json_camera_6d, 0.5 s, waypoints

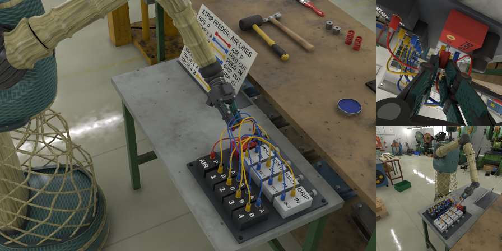R 167 -12 1738, 36 87 -33, 88 -21 42, 13. Base. Camera 2052, 0 -73 -69
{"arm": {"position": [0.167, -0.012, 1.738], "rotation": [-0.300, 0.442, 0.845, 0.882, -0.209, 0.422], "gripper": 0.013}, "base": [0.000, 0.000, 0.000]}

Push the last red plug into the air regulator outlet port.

{"arm": {"position": [0.169, 0.003, 1.740], "rotation": [-0.128, 0.534, 0.836, 0.876, -0.333, 0.348], "gripper": 0.000}, "base": [0.000, 0.000, 0.000]}
